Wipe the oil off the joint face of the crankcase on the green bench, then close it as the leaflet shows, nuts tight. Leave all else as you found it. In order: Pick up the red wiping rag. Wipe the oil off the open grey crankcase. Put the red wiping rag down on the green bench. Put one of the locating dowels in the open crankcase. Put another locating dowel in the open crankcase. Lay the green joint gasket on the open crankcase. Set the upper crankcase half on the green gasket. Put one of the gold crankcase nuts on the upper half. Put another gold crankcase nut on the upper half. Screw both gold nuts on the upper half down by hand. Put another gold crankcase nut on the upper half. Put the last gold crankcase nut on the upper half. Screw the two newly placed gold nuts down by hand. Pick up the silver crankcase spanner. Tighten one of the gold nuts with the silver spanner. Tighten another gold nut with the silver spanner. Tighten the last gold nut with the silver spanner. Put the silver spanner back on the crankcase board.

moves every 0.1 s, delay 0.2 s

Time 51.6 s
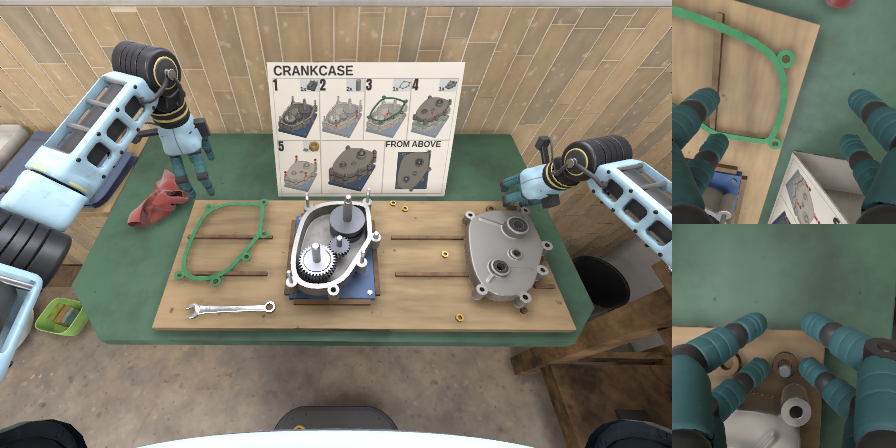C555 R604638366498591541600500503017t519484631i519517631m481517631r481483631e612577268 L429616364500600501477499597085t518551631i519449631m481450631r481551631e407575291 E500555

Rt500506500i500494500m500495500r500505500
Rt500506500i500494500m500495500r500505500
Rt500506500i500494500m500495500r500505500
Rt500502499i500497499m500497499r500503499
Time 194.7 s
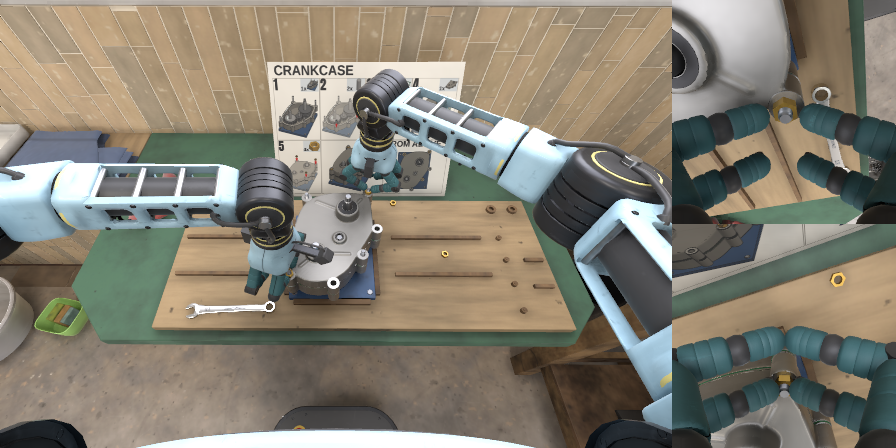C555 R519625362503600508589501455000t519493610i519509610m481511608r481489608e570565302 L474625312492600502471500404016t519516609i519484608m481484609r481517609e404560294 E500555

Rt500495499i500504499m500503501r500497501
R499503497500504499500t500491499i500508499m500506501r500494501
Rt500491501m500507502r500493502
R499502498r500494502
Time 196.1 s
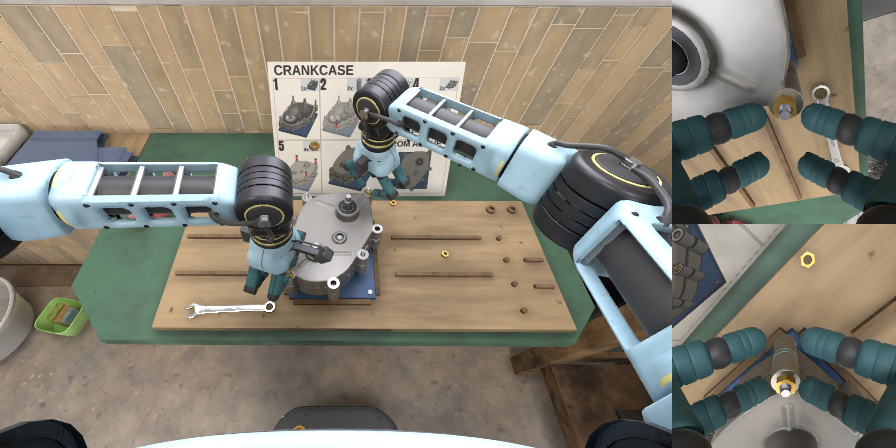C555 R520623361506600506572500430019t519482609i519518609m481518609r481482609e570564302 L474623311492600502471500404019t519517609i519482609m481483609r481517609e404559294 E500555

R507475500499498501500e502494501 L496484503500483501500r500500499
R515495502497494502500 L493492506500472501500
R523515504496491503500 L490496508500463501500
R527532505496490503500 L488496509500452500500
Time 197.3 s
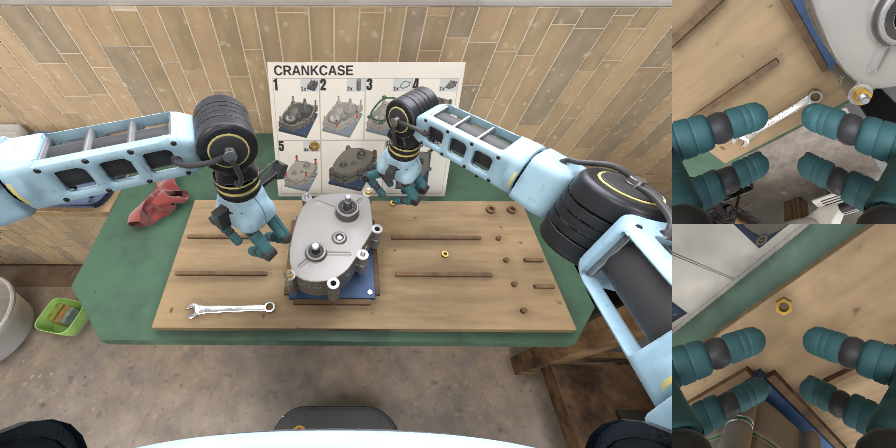C555 R532638363500600499582500443020t519482609i519518609m481518609r481482609e573572300 L463613320497600492591500459018t519517609i519483609m481483609r481517609e396556289 E500555

R500505498 L483495512500437500500e490496491
L483495512500438501500
L484495511500438501500
L484496511500437501500
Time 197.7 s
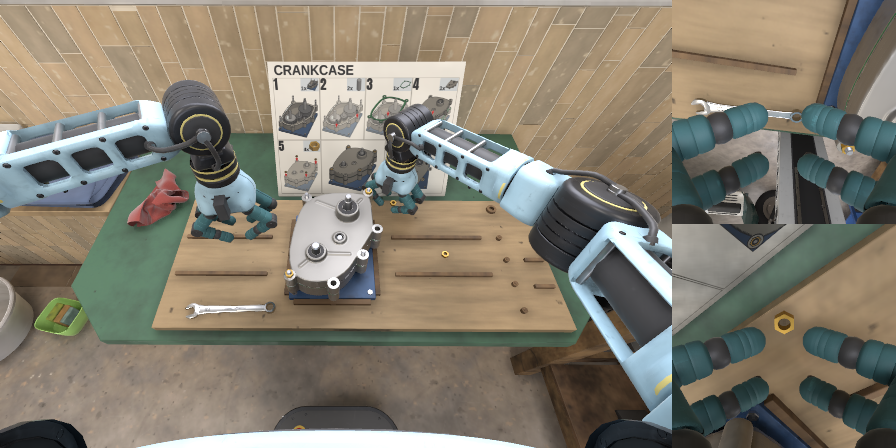C555 R531643363500600500582500443020t519482609i519518609m481518609r481482609e572573299 L457611325503600492595500532018t519517609i519483609m481483609r481517609e392555285 E500555

L484496511500437500500
L484495511501437500500
L484495511500437500500
L484495511500437501500
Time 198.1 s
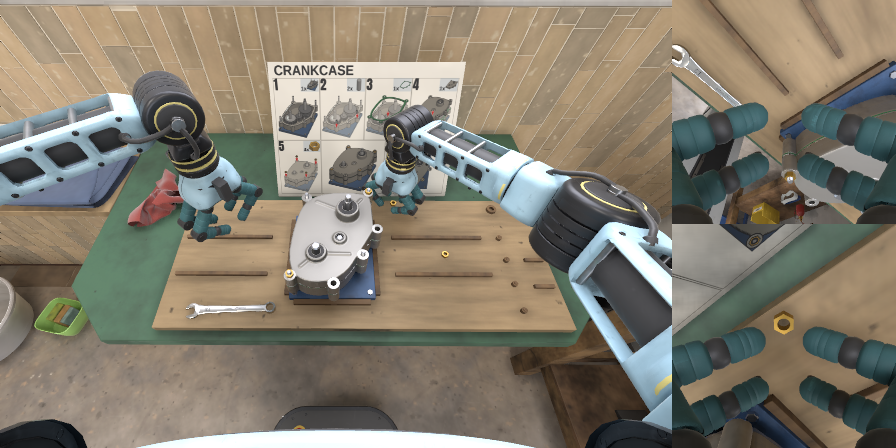C555 R531643363500600500582500443020t519482609i519518609m481518609r481482609e572573299 L452610329508600496547500588018t519517609i519483609m481483609r481517609e388555282 E500555

L485495512500437501500e496495496
L485495512500437501500
L485495512500437500500
L485495511500437500500
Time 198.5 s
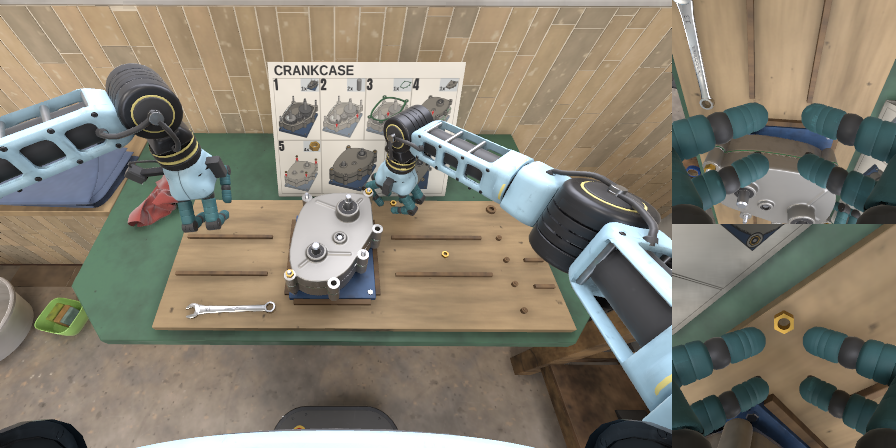C555 R531643363500600500582500443020t519482609i519518609m481518609r481482609e572573299 L446608333508600502475500597018t519517609i519483609m481483609r481517609e386554279 E500555

L485495511500438500500
L485495511500440501500
L486496510500443501500
L488496509500451501500
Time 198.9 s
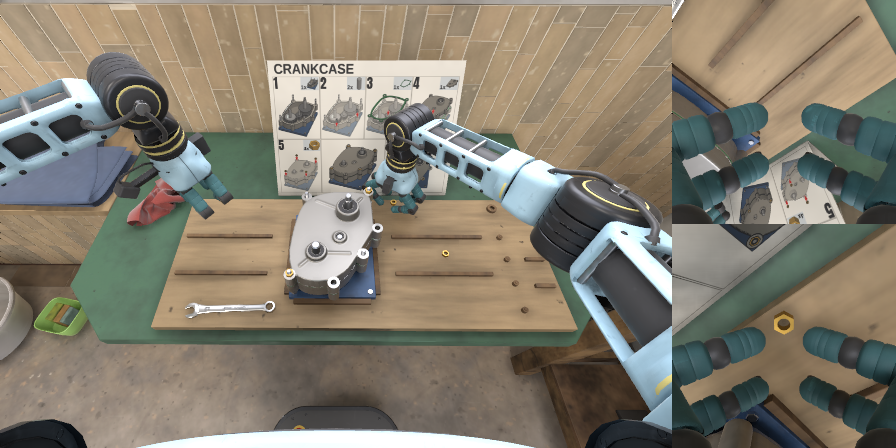C555 R531643363500600500582500443020t519482609i519518609m481518609r481482609e572573299 L441606338505600507416501554018t519517609i519483609m481483609r481517609e386553278 E500555

L491497507501460501500
L494497505501472500500
L497498502501481500500
L498499500500490500500
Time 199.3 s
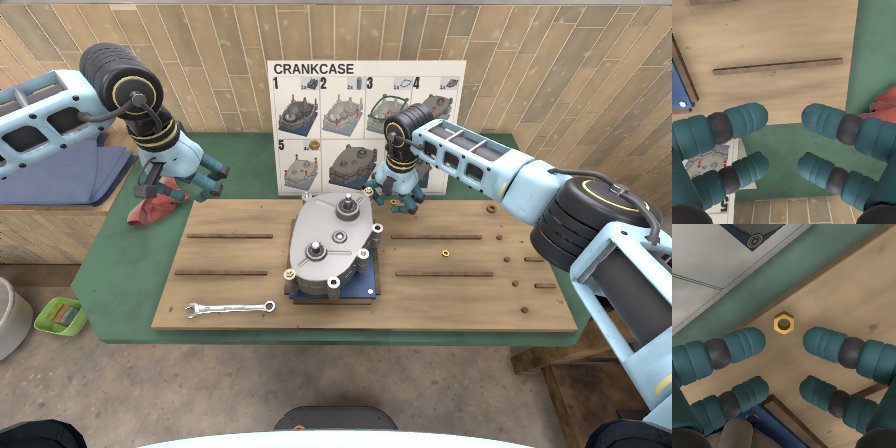C555 R531643363500600500582500443020t519482609i519518609m481518609r481482609e572573299 L436605341500600508400500500018t519517609i519483609m481483609r481517609e386553279 E500555

hold
L500499499
L501499499
hold
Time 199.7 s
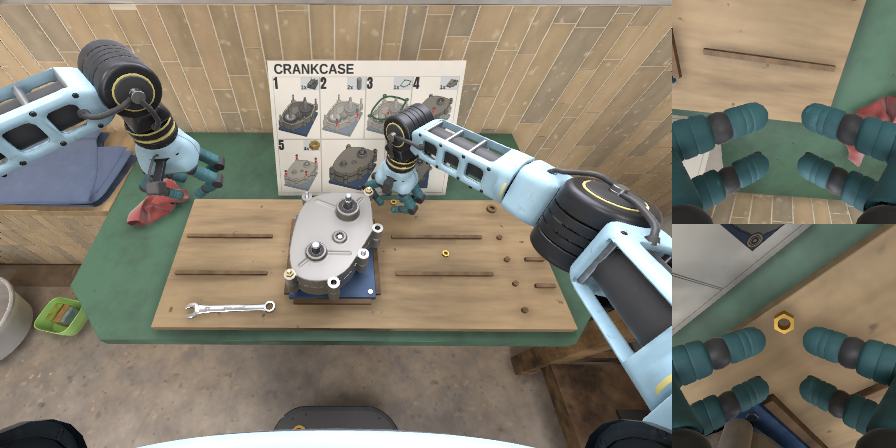C555 R531643363500600500582500443020t519482609i519518609m481518609r481482609e572573299 L435605342499600508401500488018t519517609i519483609m481483609r481517609e386553279 E500555

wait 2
R500505499
R500509499500499499500
R500512499
R500511499t500505500i500495500m500495500r500505500
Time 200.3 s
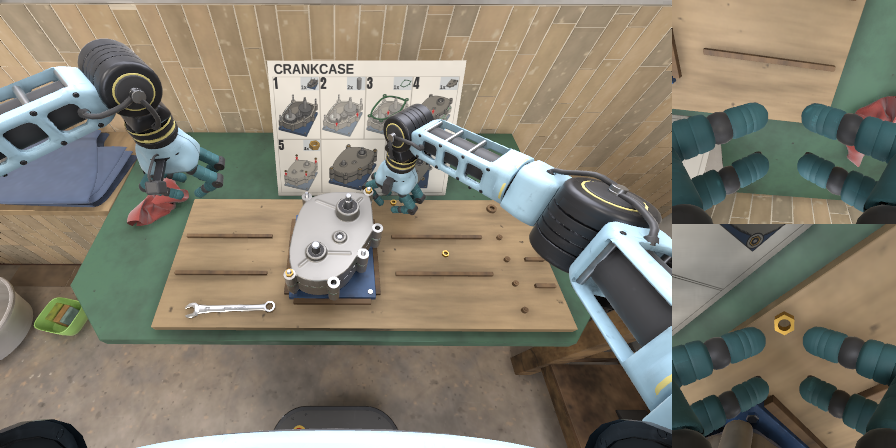C555 R531644363500600500582500443020t519482609i519518609m481518609r481482609e571573299 L436605342499600508401500488018t519517609i519483609m481483609r481517609e386553279 E500555

R501507498
R501503498t500505500i500495500m500495500r500505500
Rt500505500i500495500m500495500r500505500
Rt500505500i500495500m500495500r500505500
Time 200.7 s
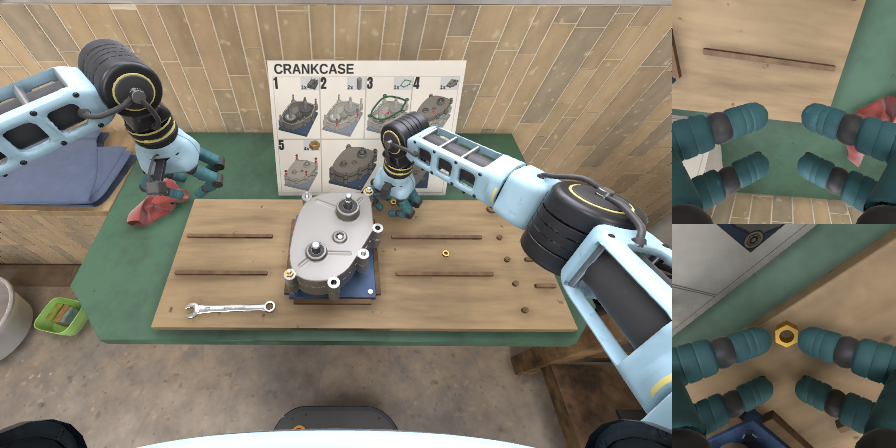C555 R531647363501600500582499443011t519487609i519514609m481514609r481486609e570574299 L436605342499600508401500488018t519517609i519483609m481483609r481517609e386553279 E500555

Rt500505500i500495500m500495500r500505500
Rt500500499i500501500m500495500r500505500
Ri500501500m500495500r500505500
Rt500501499i500499499m500499499r500501499
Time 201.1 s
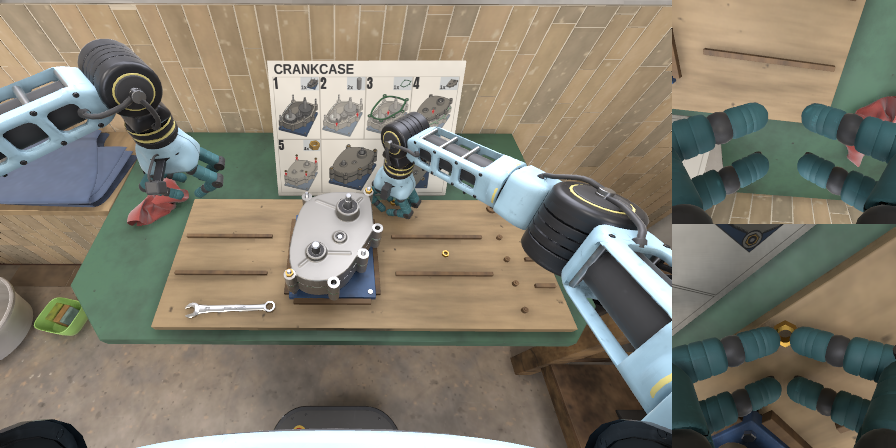C555 R531647364501600500582500443004t519491609i519511609m481508609r481492609e570574300 L436605342499600508401500488018t519517609i519483609m481483609r481517609e386553279 E500555

Rt500504499i500496498m500498498r500502498
Ri500495498m500498497r500502497
R501499499t500503499
Rt500503498i500494497m500497497r500503497
R501498499t500504498
Rt500504497i500493496m500496497r500504497
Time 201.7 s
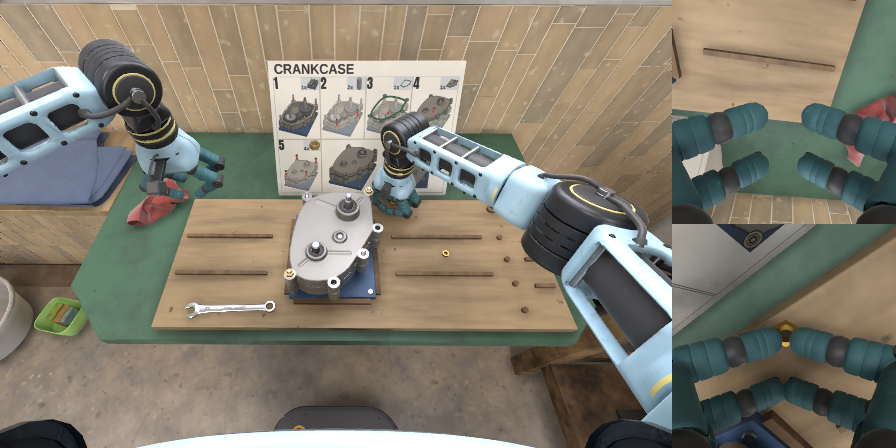C555 R531647364501600500582499443003t519491609i519511609m481506608r481494608e570574299 L436605342499600508401500488018t519517609i519483609m481483609r481517609e386553279 E500555

R501496498
R501492498
R501481498
R501469499
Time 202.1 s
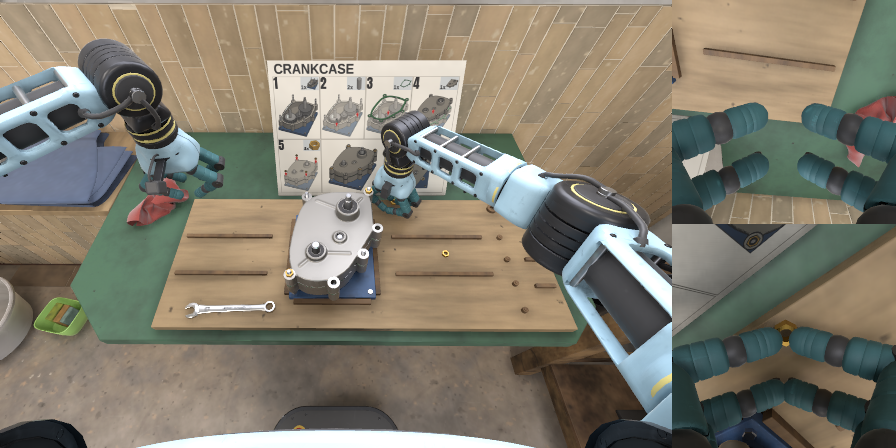C555 R531646363501600500582499443003t519492609i519511609m481506607r481494607e571574299 L436605342499600508401500488018t519517609i519483609m481483609r481517609e386553279 E500555

R500453499
R500441498
R500433498
R500432498
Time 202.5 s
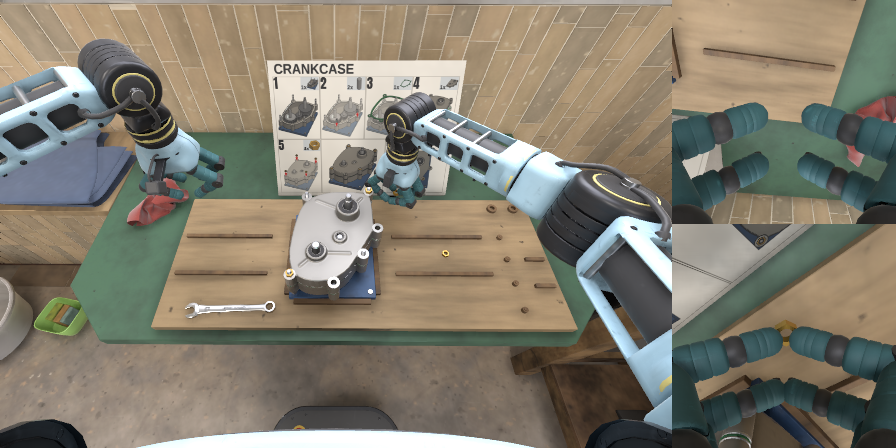C555 R531629363501600501582500443003t519492609i519511610m481506607r481494607e575569300 L436605342499600508401500488018t519517609i519483609m481483609r481517609e386553279 E500555

R500441498499499500500
R498453498499497500500t500504498i500492494
R492471496499490500500
R486484495500482500500
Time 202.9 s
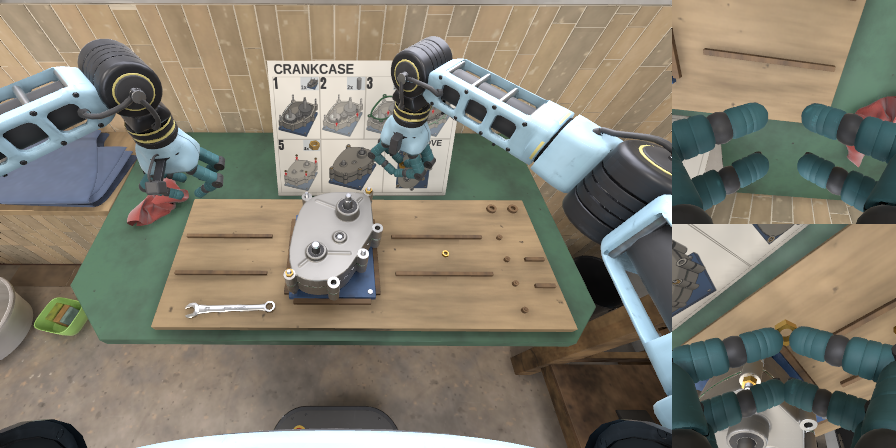C555 R531612363501600501583500444003t519492608i519511610m481506607r481494607e577560302 L436605342499600508401500488018t519517609i519483609m481483609r481517609e386553279 E500555

R478494492500472500500
R472498490500465500500
R467499488499459500500
R465499488499457500500
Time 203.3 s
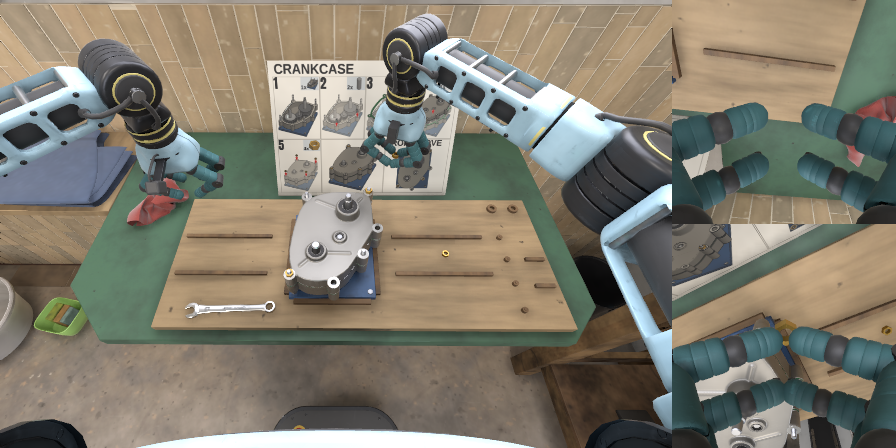C555 R524608361500600501595500470003t519492609i519511609m481506607r481494607e574558303 L436605342499600508401500488018t519517609i519483609m481483609r481517609e386553279 E500555

R465499488500456500500
R465499489500457501500
R466499489500457501500
R466500489500456500500
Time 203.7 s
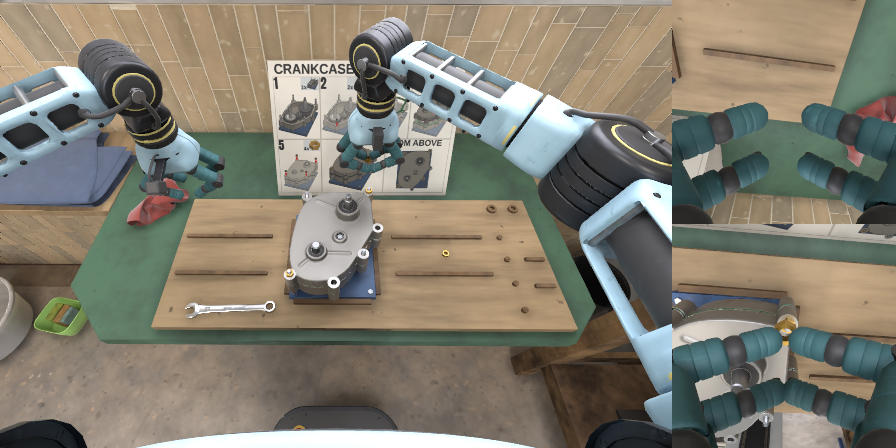C555 R512608358501600500598499521003t519492609i519510609m481506607r481494607e567557304 L436605342499600508401500488018t519517609i519483609m481483609r481517609e386553279 E500555

R466500488500456500500
R466500488500457500500
R467499489500459501500
R470500490500462501500
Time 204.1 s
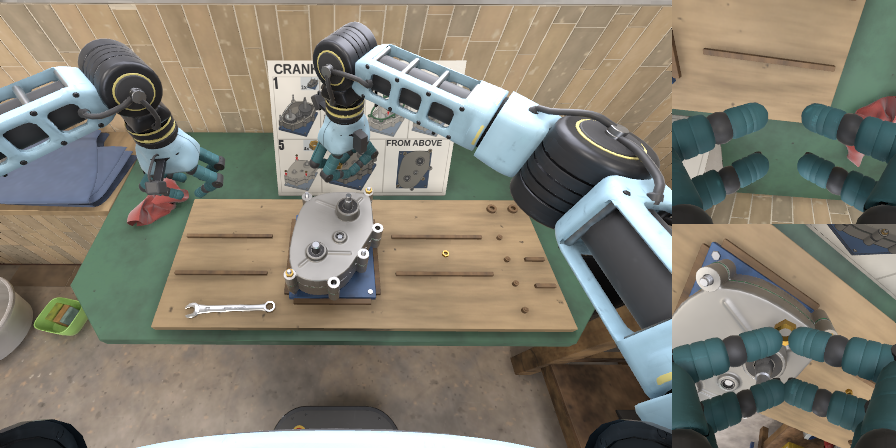C555 R500608354501600500575499567003t519492609i519510609m481506607r481494607e558556305 L436605342499600508401500488018t519517609i519483609m481483609r481517609e386553279 E500555

R477503492500469501500
R484507493500478500500
R492515496500488500500
R497521497
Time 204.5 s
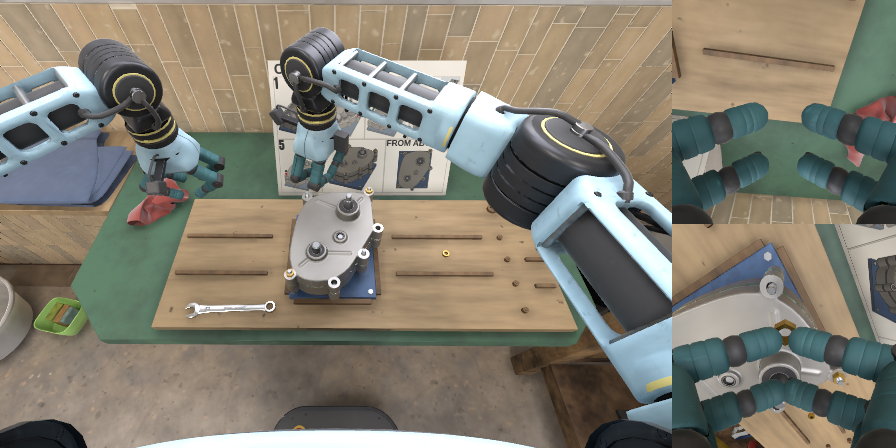C555 R491609352500600500543500590003t519492609i519510609m481506607r481494607e551556304 L436605342499600508401500488018t519517609i519483609m481483609r481517609e387553279 E500555

R500523499
R501520499
R501512499501500501500
R501506498
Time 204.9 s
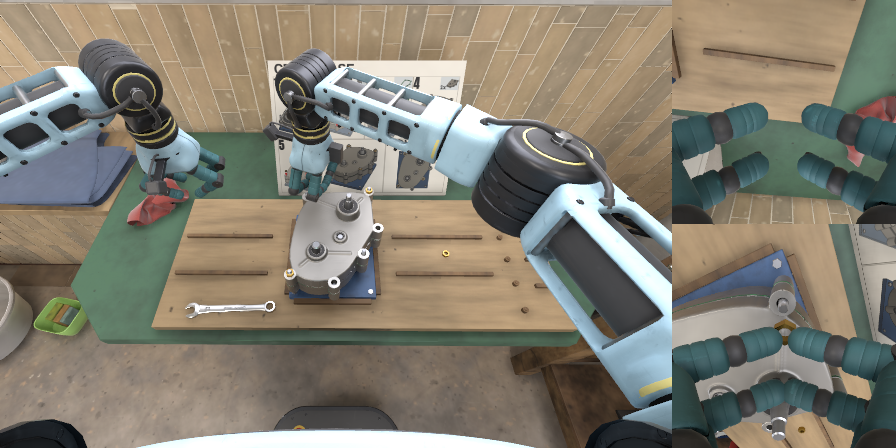C555 R490616352501600500539500592003t519491609i519510609m481506607r481494607e550559304 L436605342499600508401500488018t519517609i519483609m481483609r481517609e387553279 E500555

hold
hold
R502499499500500500500
R501500499
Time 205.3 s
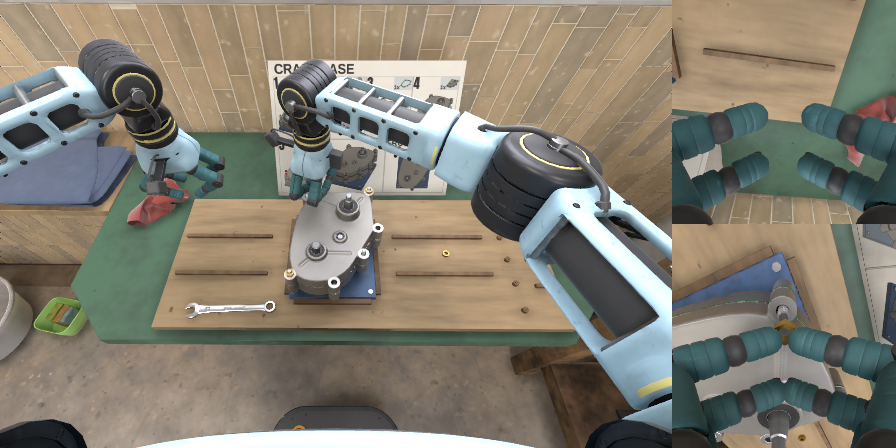C555 R490618352500600500539500592003t519491610i519510609m481506607r481494607e550560304 L436605342499600508401500488018t519517609i519483609m481483609r481517609e387553279 E500555

R500502499
R499505499
R499506499
R499506499
R500506499
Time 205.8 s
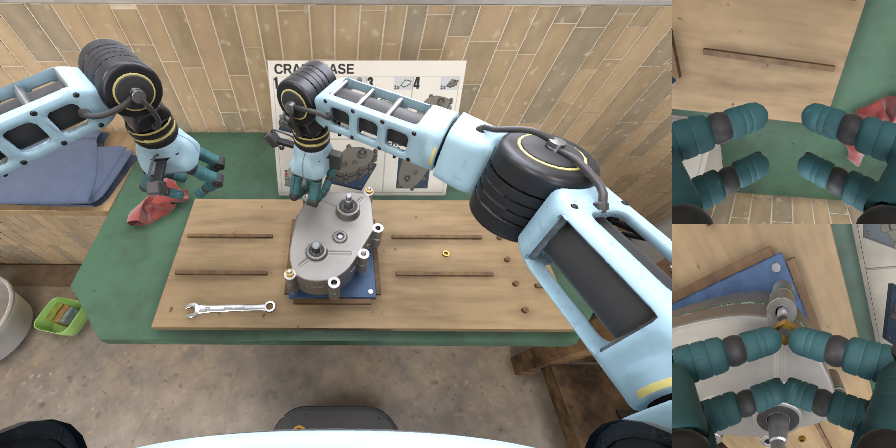C555 R489619352500600500539500592003t519491610i519510609m481506607r481494607e549561303 L436605342499600508401500488018t519517609i519483609m481483609r481517609e387553279 E500555

R501506499
R501505499
R501505499
hold
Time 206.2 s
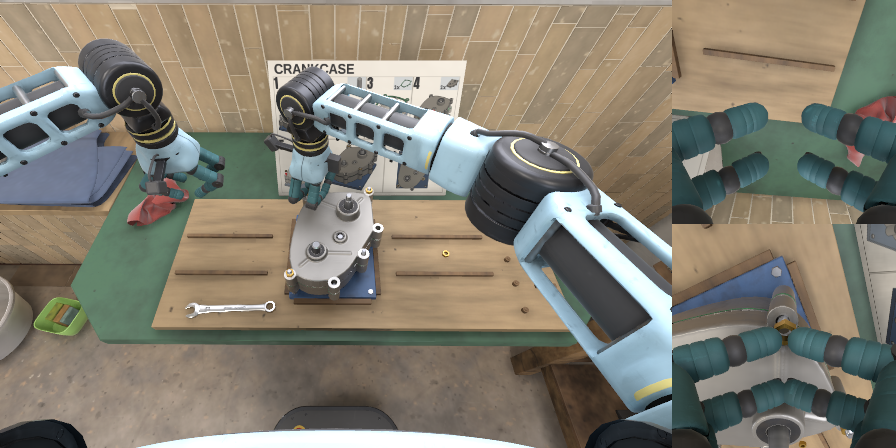C555 R489621352500600500539500592003t519491610i519510609m481505607r481495606e549562303 L436605342499600508401500488018t519517609i519483609m481483609r481517609e387553279 E500555

hold
hold
Rt500503498i500497498m500498499r500502499
Rt500501500i500499500m500499500r500501500
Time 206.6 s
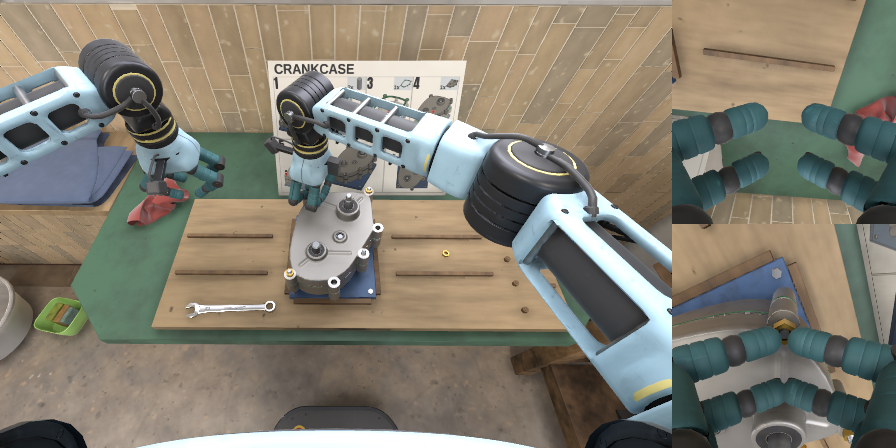C555 R489622352500600500539500592003t519491610i519510609m481506608r481494608e548562303 L436605342499600508401500488018t519517609i519483609m481483609r481517609e387553280 E500555

Rt500498500i500502500m500502500r500498500
Rt500495500i500505500m500504500r500496500
Rt500490500i500509500m500509500r500491500
Rt500492499i500506500m500509501r500491501
Rt500496499
Rm500504501r500496501
R502497498
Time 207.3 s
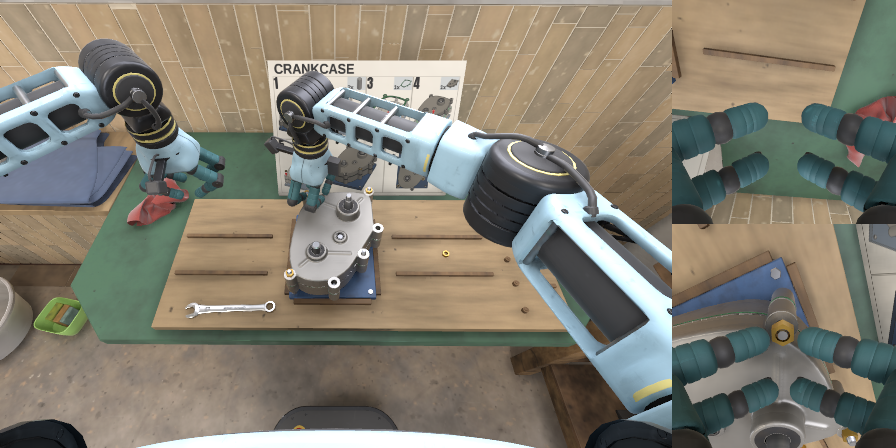C555 R489622352500600500539500592019t519482609i519517609m481514608r481486608e548562303 L436605342499600508401500488018t519517609i519483609m481483609r481517609e387553279 E500555

R502492499
R501482499m500501500
R501471499
R502463498
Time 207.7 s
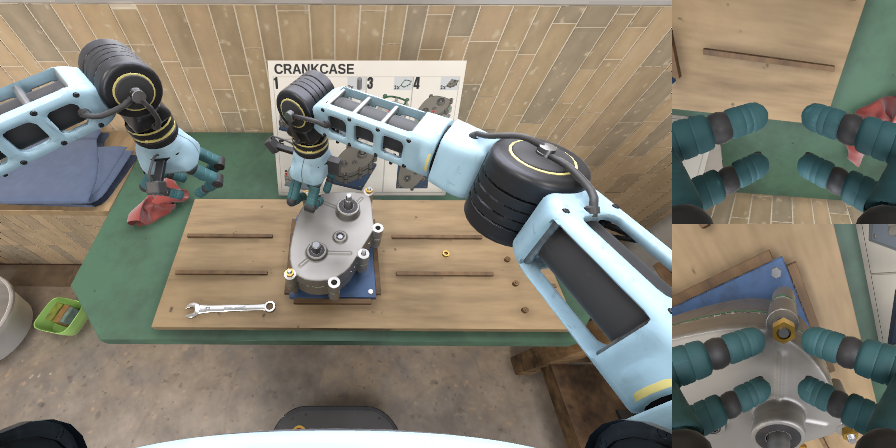C555 R489621352500600500539500592019t519482609i519517609m481517609r481483609e549561303 L436605342499600508401500488018t519517609i519483609m481483609r481517609e387553279 E500555

R504463497
R511469496
R521480494
R533490491
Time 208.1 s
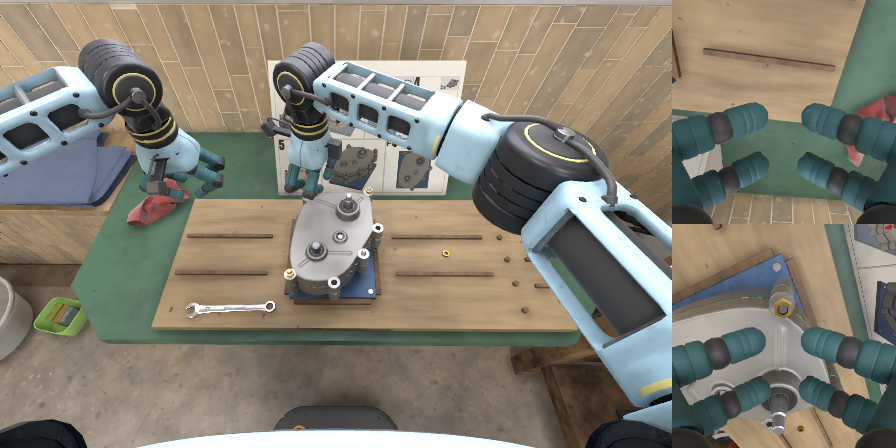C555 R489610352500600501539499592019t519482609i519517609m481517609r481483609e551556304 L436605342499600508401500488018t519517609i519483609m481483609r481517609e387553279 E500555

R545496488
R555499485i500501500r500499500
R561500484499499500500
R565503482499497500500e559507486
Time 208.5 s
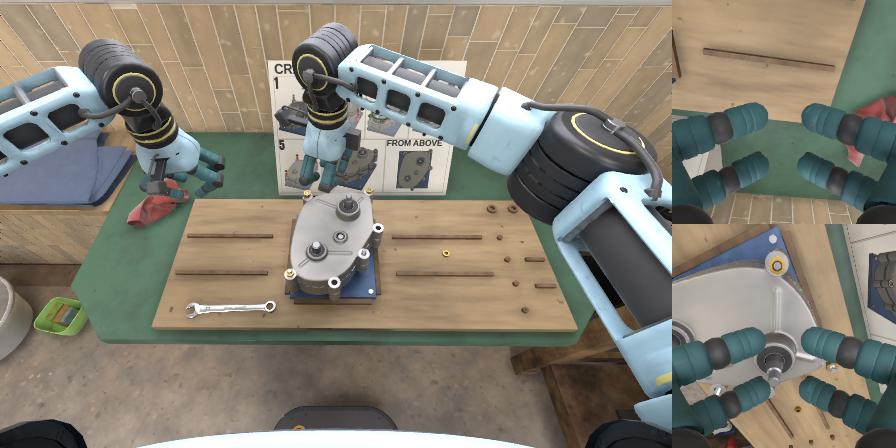C555 R500606349500600501539499592019t519482609i519517609m481517609r481483609e566556304 L436605342499600508401500488018t519517609i519483609m481483609r481517609e387553279 E500555

R567506482499493499500e559508480
R569511481499488499500
R568515482499484499500
R565519482498480499500
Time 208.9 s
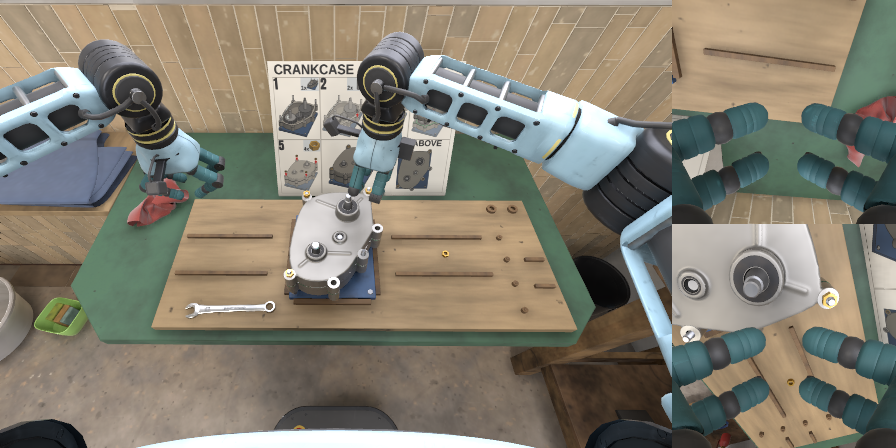C555 R522607344500600502534499594020t519482609i519518609m481517609r481482609e587558298 L436605342499600508401500488018t519517609i519483609m481483609r481517609e386553279 E500555

R561521484498478500500
R558522484498477500500
R556522485499477500500
R550526486499479499500
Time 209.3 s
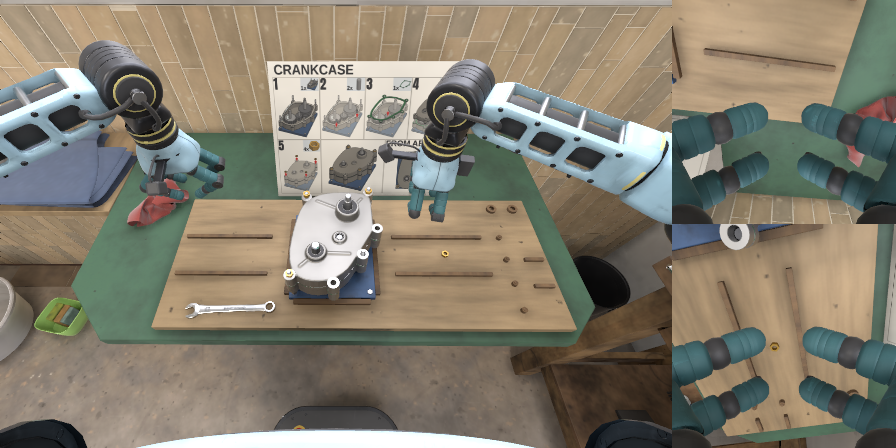C555 R543613338500600501512499599020t519482609i519518609m481517609r481482609e604560287 L436605342499600508401500488018t519517609i519483609m481483609r481517609e386553279 E500555

R542531488499483499500
R529536491500488499500
R517539495500493500500
R508540497
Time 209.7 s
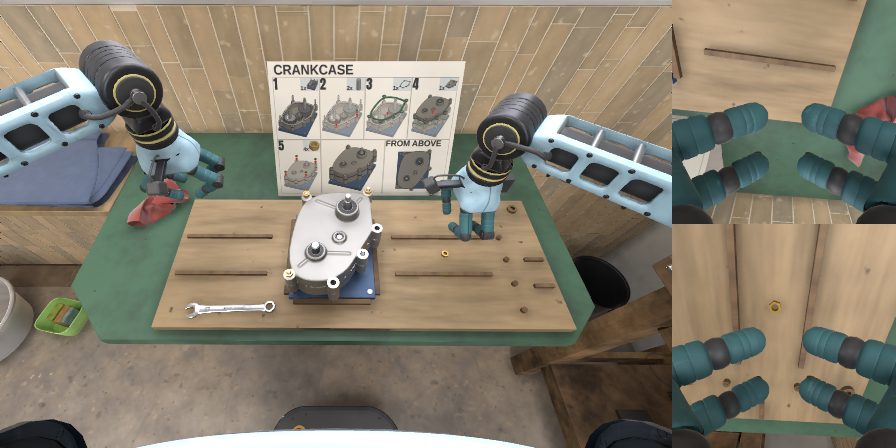C555 R560623334500600500488500599020t519482609i519518609m481517609r481482609e612562277 L435605342499600508401500488018t519517609i519483609m481483609r481517609e386553280 E500555

R503539499
R501534498
R500526498
R500516498
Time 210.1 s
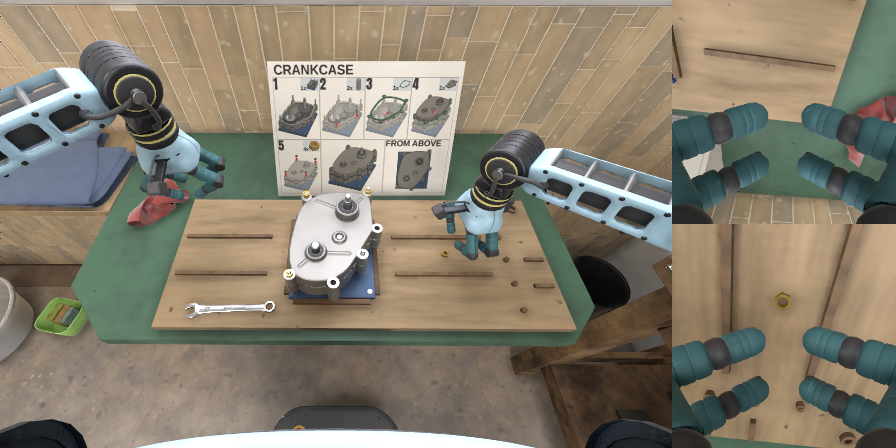C555 R563637333500600499484501599020t519482609i519518609m481517609r481482609e611566276 L436605342499600508401500488018t519517609i519483609m481483609r481517609e386553279 E500555

hold
R500502499
hold
hold
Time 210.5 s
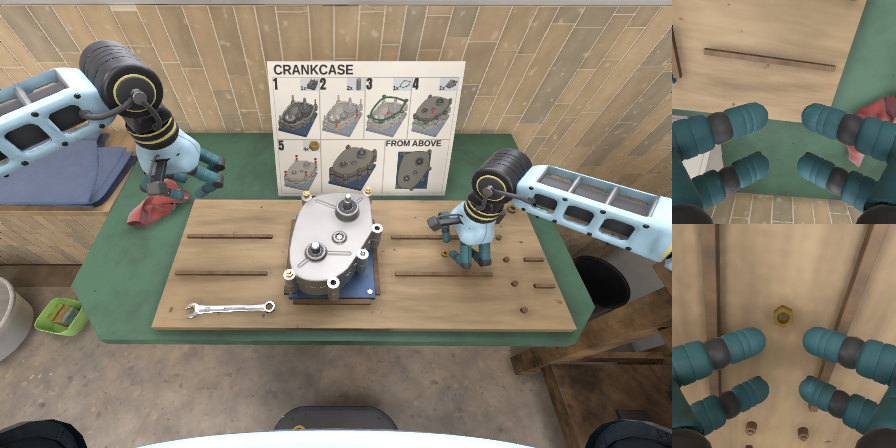C555 R563642333500600500484500599020t519482609i519518609m481517609r481482609e611567277 L436605342499600508401500488018t519517609i519483609m481483609r481517609e386553279 E500555

hold
hold
R500499500
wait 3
R499503498 L506500501
R498507498500501500500 L515501504
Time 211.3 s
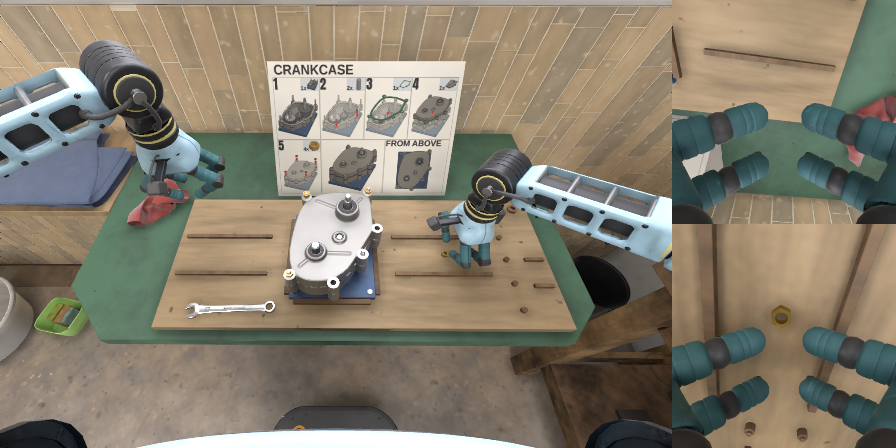C555 R563642333500600500484500599020t519482609i519518609m481517609r481482609e611567277 L436605342499600508401500488018t519517609i519483609m481483609r481517609e386553279 E500555

R498511498 L531503510
R499512498501502499500 L545505515
R500510498 L557507519e541502537
R501508498t500505500i500495500m500495500r500505500 L564507521e548500538
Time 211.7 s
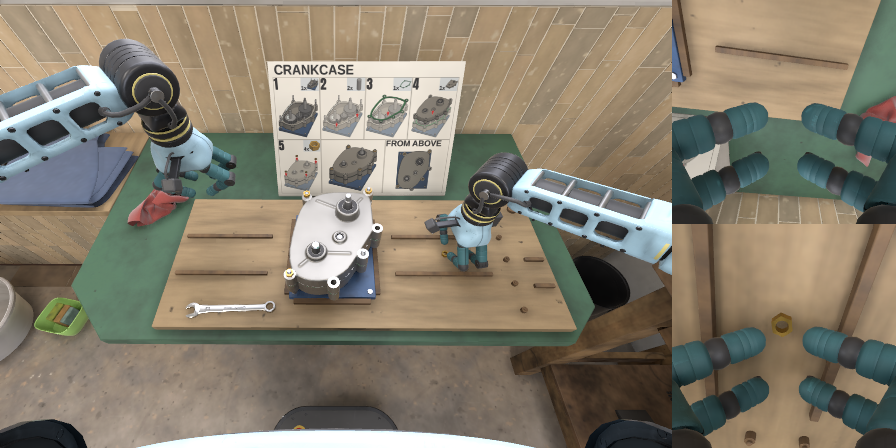C555 R563645333500600500485500599020t519482609i519518609m481517609r481482609e610569277 L444606345499600508401500488018t519517609i519483609m481483609r481517609e392554286 E500555

L567507522
Rt500505500i500495500 L567507522
Rt500505500i500495500m500495500r500505500 L564507520
Rt500505500i500495500m500495500r500505500 L557508518
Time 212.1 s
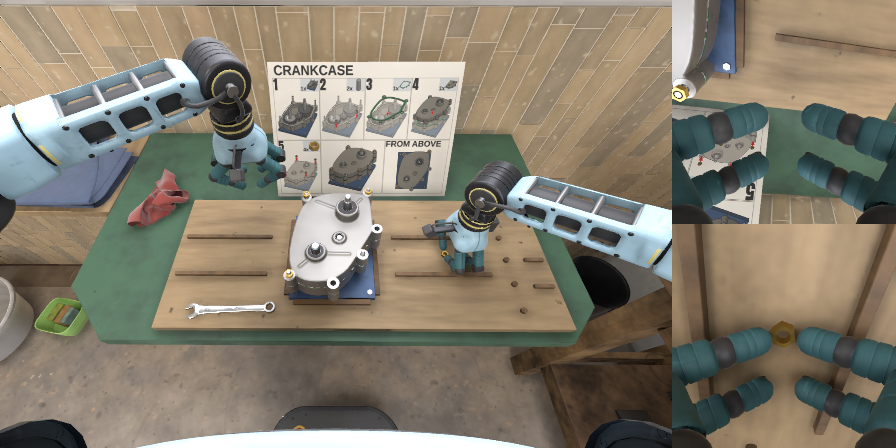C555 R562648333501600500486500599011t519487609i519514609m481513609r481486609e610569277 L466609353498600507401499488018t519517609i519483609m481483609r481517609e409554298 E500555

Rt500505500i500495500m500495500 L543514513
Rt500499500i500501500m500495500r500505500 L528521508
Rm500495500r500505500 L514524504
Rr500505500 L505522502
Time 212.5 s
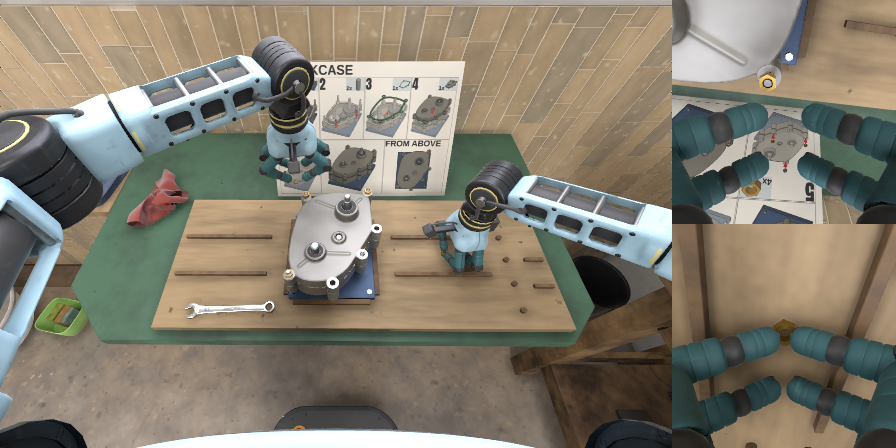C555 R562647333501600501486499599004t519491609i519511609m481508609r481491609e609569277 L482614358498600507401499488018t519517609i519483609m481483609r481517609e425556304 E500555

Rt500503499i500497499m500499499r500501499 L500514500
R499500499t500505498i500494498m500498497r500502497
R499499499
R499499499
